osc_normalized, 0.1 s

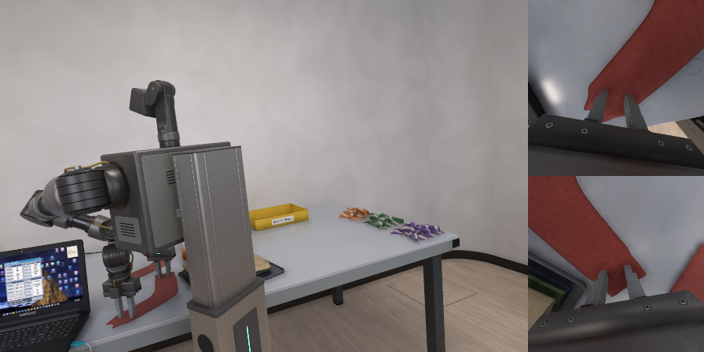R 402 -143 14, 0 1 -100, 88 47 1, 30. L 259 113 14, 0 0 -100, -88 -47 0, 30. Base. Camera -739 602 545, 59 -80 -12, -81 -58 -11

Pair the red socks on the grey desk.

[0.000, 0.000, 0.003, 0.000, 0.000, 0.000, 0.46, 0.000, 0.000, 0.002, 0.000, 0.000, 0.000, 0.45, 0.000, 0.000, 0.000]
